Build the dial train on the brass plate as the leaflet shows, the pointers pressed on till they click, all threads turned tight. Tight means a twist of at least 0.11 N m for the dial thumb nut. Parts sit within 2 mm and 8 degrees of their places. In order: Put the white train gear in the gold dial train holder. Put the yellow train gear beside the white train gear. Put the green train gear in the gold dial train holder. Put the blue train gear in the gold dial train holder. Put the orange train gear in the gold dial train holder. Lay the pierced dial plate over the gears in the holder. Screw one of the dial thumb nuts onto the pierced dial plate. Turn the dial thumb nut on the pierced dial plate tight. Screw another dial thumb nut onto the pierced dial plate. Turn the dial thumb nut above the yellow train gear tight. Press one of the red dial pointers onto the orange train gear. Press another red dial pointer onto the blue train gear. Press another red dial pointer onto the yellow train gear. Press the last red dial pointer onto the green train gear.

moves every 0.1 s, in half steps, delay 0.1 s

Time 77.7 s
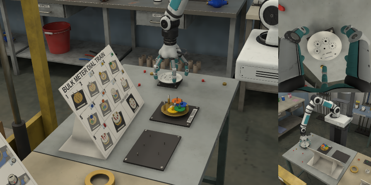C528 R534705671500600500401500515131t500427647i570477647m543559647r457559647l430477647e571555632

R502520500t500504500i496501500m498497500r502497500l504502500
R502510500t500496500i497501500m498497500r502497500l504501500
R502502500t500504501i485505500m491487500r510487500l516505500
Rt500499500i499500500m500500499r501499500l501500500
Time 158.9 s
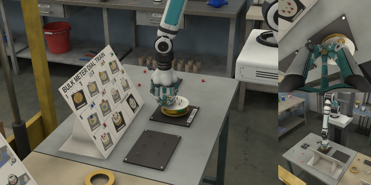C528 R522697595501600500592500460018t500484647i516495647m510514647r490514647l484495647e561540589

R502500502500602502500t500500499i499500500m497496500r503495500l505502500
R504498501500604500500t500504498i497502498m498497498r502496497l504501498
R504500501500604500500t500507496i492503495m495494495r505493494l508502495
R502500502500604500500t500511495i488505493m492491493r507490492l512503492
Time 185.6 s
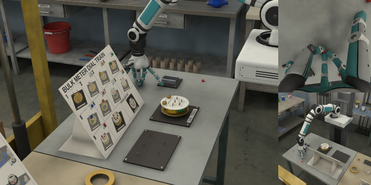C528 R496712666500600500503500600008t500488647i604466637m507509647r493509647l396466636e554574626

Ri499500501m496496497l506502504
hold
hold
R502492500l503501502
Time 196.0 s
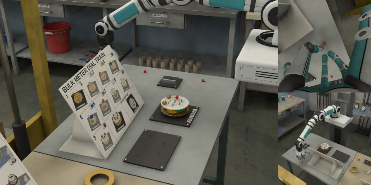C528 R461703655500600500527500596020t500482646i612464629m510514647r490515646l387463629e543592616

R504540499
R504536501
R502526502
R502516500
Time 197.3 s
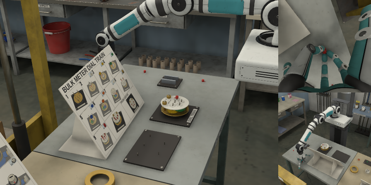C528 R461712655500600500526500597011t500487647i612464629m507510647r491512646l387463629e543600617

Rt500501500m497495500r503496500
Rt500502498m498498498r501498498l501500501
R504500499t500505496i496501504m497496496r503496497l505502504
Ri494502505m497497496r502498497l506502505
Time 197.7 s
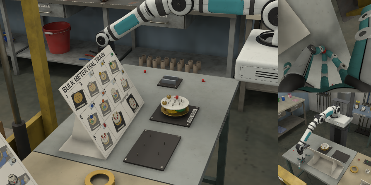C528 R461712655500600500526500597009t500488647i612464630m507509647r492510646l388464630e543600617

Rt500507497i494502505m497496498r503497498l506502505
Ri494502505l506502505
Rt500506498i494502505r503496498l506502505
Ri494502504l506502504
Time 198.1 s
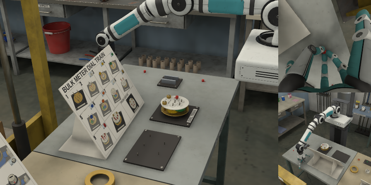C528 R461712655500600500526500597008t500489647i605466636m506509647r492511646l396466636e543600617

R502492502i494502504l506502504
R502480502l506502504
R509464505500502500500i495501503l505501503
R520448509500504500500
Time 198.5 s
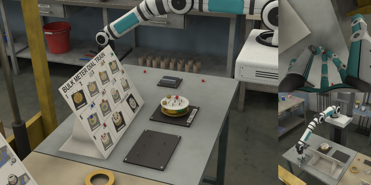C528 R462708655500600500527500596008t500489647i598468640m507509647r492511647l403469641e543596617

R541440518500508500500
R565440528500510500500
R584448533500512500500
R596458532500516500500
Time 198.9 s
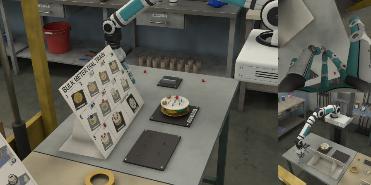C528 R477695662500600500535500594008t500489647i596469642m507509647r492511647l404469642e549576620

R603468526500518498500
R606472518500518498500
R606478508500518500500
R609480497500520500500
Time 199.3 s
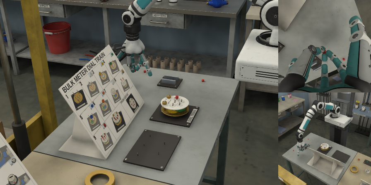C528 R497691665499600500546500589008t500489647i596469642m507509647r492511647l404469642e559559622

R609484485500522498500
R605486473500522498500
R599490458500522498500
R593492445500522498500
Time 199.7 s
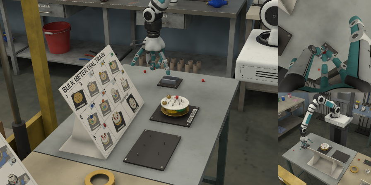C528 R522688658500600501562500579008t500489647i596469642m507509647r492511647l404469642e570545620

R585494432500520498500
R574494420500520500500
R561496410498520500500
R550500403498520498500
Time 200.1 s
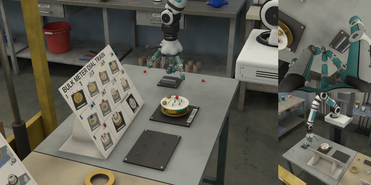C528 R535687642499600500572500570008t500489647i596469642m507509647r492511647l404469642e576536613

R537502399500520498500
R528502394500518500500
R518504394498516500500
R510506395498514500500
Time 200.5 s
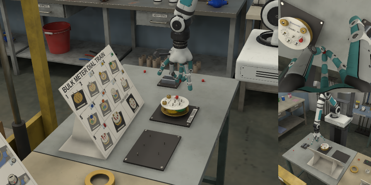C528 R541688620500600501581500559008t500489647i596469642m507509647r492511647l404469642e576531602

R503508404498512500500
R500510419498510500500
R497512440500506500500m496496497
R496512460500504500500
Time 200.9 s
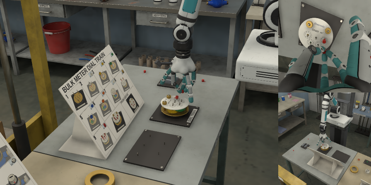C528 R541690602500600501585499553008t500489647i596469642m506509647r492511647l404469642e573531593

R499510478498502500500
hold
R502500500
hold
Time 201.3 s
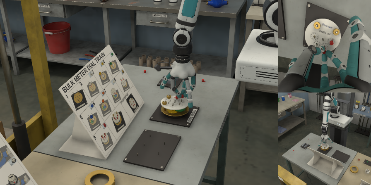C528 R540692599500600500585500552008t500489647i596469642m506509647r492511647l404469642e571532591

hold
hold
R502502502
R502506502
R500508502
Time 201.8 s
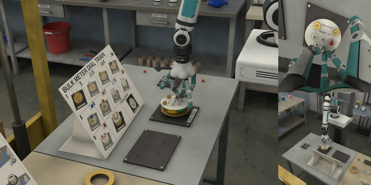C528 R540693599500600500585500552008t500489647i596469642m506509647r492511647l404469642e570533592

R500508502
R502508502
R502506502t499506497m498495497r504497498
R502506502
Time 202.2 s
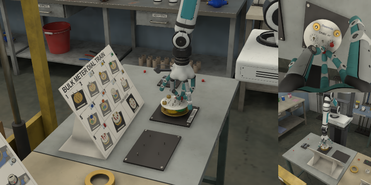C528 R540695599500600500585500552008t500489647i596469642m506509647r492511647l404469642e568534592

R502508502
R504508501
hold
hold
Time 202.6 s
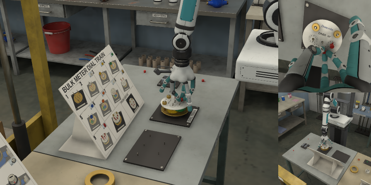C528 R540696599500600500585500552008t500489647i596469642m507509647r493511647l404469642e567535592

hold
Rt499508496i501500499m495494496r504494497l499500500
Rt499515491i502500499m491489492r508489493l498500499
Rt499522484i500501500m487483486r512483487l500501500
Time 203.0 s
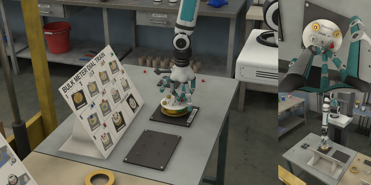C528 R540696599500600500585500552007t500490647i596469641m506509647r493511647l403468641e567535592

R502502500t499523483i497501502m486481485r513482486l503501502
R502504500t499523483i495502503m487482485l505501503
R504508499t499521484i495502503r512480485l505501503
R504510499t499521485i496501502m486483486r511480485
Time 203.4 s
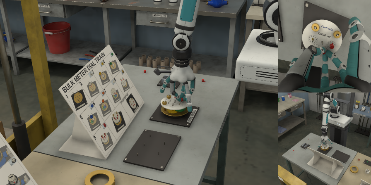C528 R540697599500600500585500552005t500491645i593470644m506508646r494512647l407470644e566536593

R504514499t499521485m486484486
R504514499
R504512499
hold
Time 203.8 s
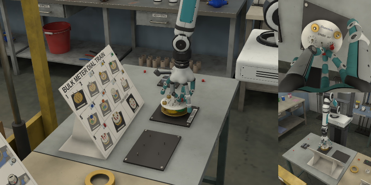C528 R540698599500600500585500552004t500491645i591471645m507506645r494511646l409470645e566537593

Ri499500500m485487487r510480486
R504504499
R504498499
hold
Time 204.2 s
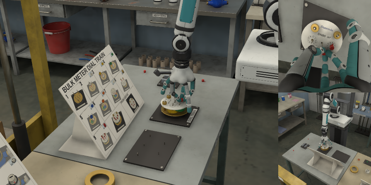C528 R540697599500600500585500552004t500491645i589471645m506506645r494511646l409470645e566537593

hold
R506498499t500516489m489490491r508484490
Rt500506497m496497497r503494497
R504496499t500500499m500501500r500501500
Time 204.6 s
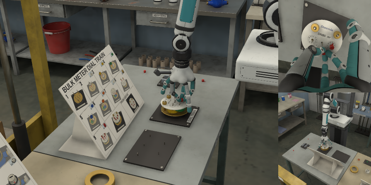C528 R540697599500600500585500552005t500491646i589471645m506507646r494512646l409470645e566536593

Rt500500499
R504496499t500500499m500500499r499500499
Rt500500499m500500499r499500499
R502494500t500498500m501502499r498502500
R502492500t500497499m501503499r497503500
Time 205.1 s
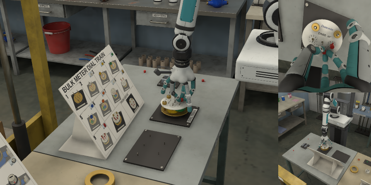C528 R540697599500600500585500552010t500488646i589471645m509509646r493513646l409470645e567536592

Rt500497500m501503499
Rr499501500
Rt500498501i509497495m501502501r500499500l492497495
Rt500498501i516495491m501502501r500499500l487496492
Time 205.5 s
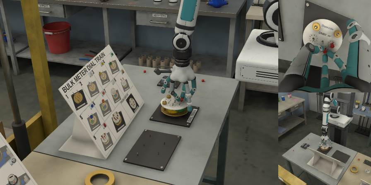C528 R540696599500600500585500552016t500485645i590471645m510512645r491516646l409470644e567535592

R502496502t500498501i516495490m501502501r499499500l487496492
R504488501i514496490l488496491
R503478504t500499500i509497493l492497493
R495472521500494500500t500499500i506498495l496499496
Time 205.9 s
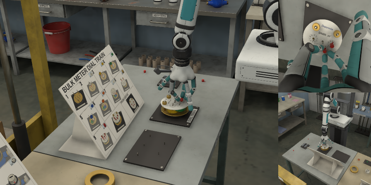C528 R540694599500600500585500552019t500483646i608465633m511513646r490515646l393465635e569534592

R486474543500486500500i503499497l493498494
R480480566500474500500
R474486583500464500500
R472492591500456500500l497499497
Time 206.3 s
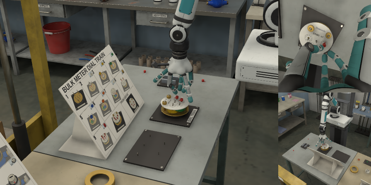C528 R536690610500600500577500564019t500482646i612464630m511514646r490515646l389464631e572533598

R470496596500448500500m500501500
R471496598500442500500
R468496596502438500500l498499498
R468498596502434502500
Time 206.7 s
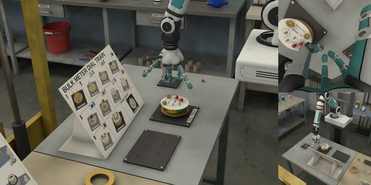C528 R529689630500600499546500589020t500482646i612464629m511514646r490515646l389464631e571537608

R468502596500432502500
R470502596500432500500l499500499
R470502596502430500500
R468504596502430500500
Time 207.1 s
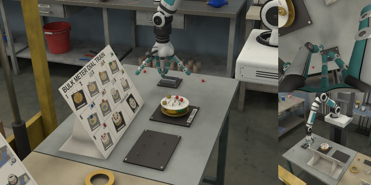C528 R522689651500600499496501600020t500482646i612464629m511514646r490515646l387463629e569544618

R468504596500430500500
R468506596500432502500
R470508596502436502500
R470508596502438500500
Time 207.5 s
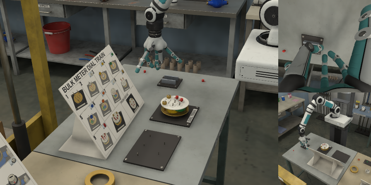C528 R515691672500600499447501585020t500482646i612464629m511514646r490515646l389464631e567555628

R468510596500442500500
R470512592500450502500
R473514585502456502500
R477516572502466502500
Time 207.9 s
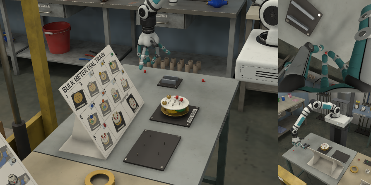C528 R508694693500600499418501557020t500482646i612464629m511514646r490515646l389464631e565570637

R481520558502476500500
R487520536502486500500
R495518517
R499510506
